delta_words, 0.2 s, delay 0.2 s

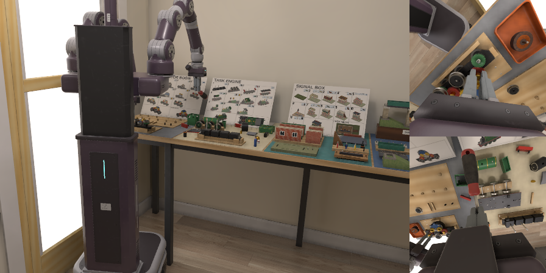R -34 281 2093, 3 100 7, 92 0 -38, 5. L -403 443 2045, 0 100 -1, -26 1 97, 12. Base. Camera 507, 1 26 97, 100 -3 0

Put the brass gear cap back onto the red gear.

R right 0 tipaway 0 close 5 L down 9 near 1 close 12 B500500500
